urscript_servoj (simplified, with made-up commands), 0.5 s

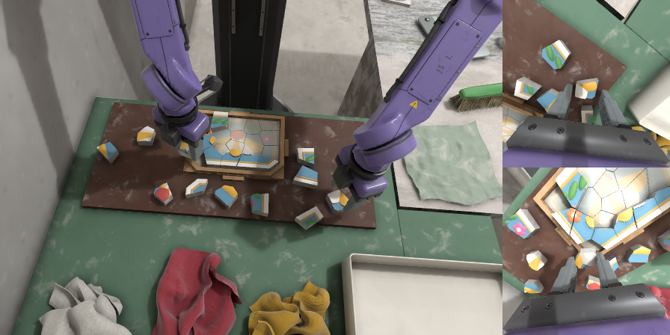R joints 128 -16 12 96 9 -36 57, 486 -96 79, -1 -1 -100, 46 89 -1, 38. L joints 110 28 33 83 -44 -57 -19, 556 239 64, 0 0 -100, 93 36 0, 51. Torso joints 731. Camera 859 32 704, -48 1 -88, -6 100 5
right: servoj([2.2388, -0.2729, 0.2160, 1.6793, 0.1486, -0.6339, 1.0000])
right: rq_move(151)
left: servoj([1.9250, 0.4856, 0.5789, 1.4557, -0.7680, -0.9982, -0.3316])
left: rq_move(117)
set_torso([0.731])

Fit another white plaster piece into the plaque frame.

right: servoj([2.2390, -0.2619, 0.4033, 1.7059, -0.1433, -0.6325, 1.6571])
right: rq_move(175)
